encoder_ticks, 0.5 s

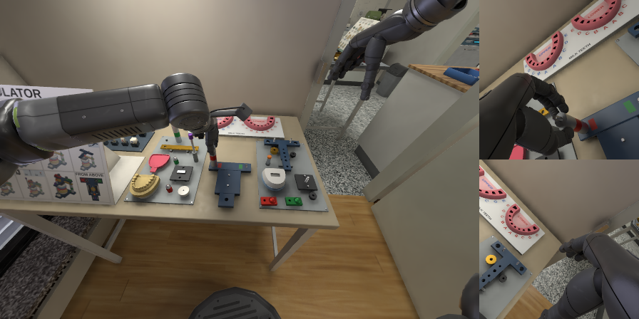R joints 136 64 -87 95 -90 92 -149, 507 -357 1107, 0 0 -100, 100 0 0, 96, tips 15 -12 123, 21 106 124, 4 106 125, -13 107 122, -28 104 102. L joints 112 19 -89 100 66 -80 73, 541 -20 920, 0 0 -100, -98 18 0, 20, tips 17 -28 124, 24 -63 125, 6 -64 125, -10 -43 56, -22 -42 51. Torso joints 170. Base. Camera 171 -19 1250, 67 -16 -72, -20 -98 4
3595,2780,1064,3132,1019,3097,353,96,15,-12,123,21,106,124,4,106,125,-13,107,122,-28,104,102,3319,2264,1030,3181,2800,1135,2881,20,17,-28,124,24,-63,125,6,-64,125,-10,-43,56,-22,-42,51,170,0,0,2048

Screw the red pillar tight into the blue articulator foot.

3593,2780,1063,3134,1019,3096,354,96,15,-12,123,21,106,124,4,106,125,-13,107,122,-28,104,102,3386,2025,927,2909,2957,803,3491,15,15,-33,124,24,-60,126,6,-59,125,-10,-40,66,-21,-39,60,171,0,0,2048
